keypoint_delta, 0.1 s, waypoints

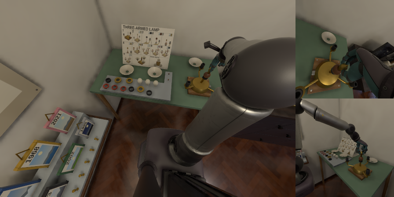R 405 449 479, 0 100 0, 59 -1 81, 16, tips 10 32 122, 24 62 124, 5 64 124, -10 43 56, -22 41 51. Base. Camera 1427, 0 87 50, 100 0 0

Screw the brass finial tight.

R501500500495500494503500505t501496500i500505500m500504500r500499500l501500500 B500500500
